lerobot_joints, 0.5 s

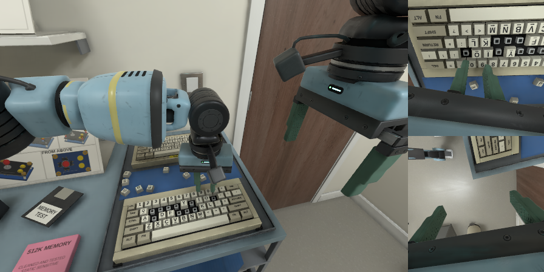R joints 154 42 -94 112 -55 100 -31, 388 -175 232, 0 0 -100, 97 22 0, 110. L joints 134 12 -101 94 107 -82 78, 464 -4 62, 0 0 -100, 3 100 0, 25. Torso joints 411. Camera 199 0 400, 82 0 -57, 0 -100 0
{"right_j1.pos": 154.4, "right_j2.pos": 42.1, "right_j3.pos": -93.7, "right_j4.pos": 112.0, "right_j5.pos": -55.0, "right_j6.pos": 99.5, "right_j7.pos": -31.0, "right_grip.pos": 100, "left_j1.pos": 134.1, "left_j2.pos": 11.7, "left_j3.pos": -101.1, "left_j4.pos": 94.0, "left_j5.pos": 107.3, "left_j6.pos": -81.8, "left_j7.pos": 77.6, "left_grip.pos": 23, "t1.pos": 411.3}

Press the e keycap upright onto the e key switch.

{"right_j1.pos": 154.0, "right_j2.pos": 42.2, "right_j3.pos": -93.6, "right_j4.pos": 112.1, "right_j5.pos": -55.2, "right_j6.pos": 99.5, "right_j7.pos": -30.9, "right_grip.pos": 100, "left_j1.pos": 123.0, "left_j2.pos": 10.3, "left_j3.pos": -91.8, "left_j4.pos": 80.1, "left_j5.pos": 96.8, "left_j6.pos": -90.5, "left_j7.pos": 20.3, "left_grip.pos": 23, "t1.pos": 412.6}
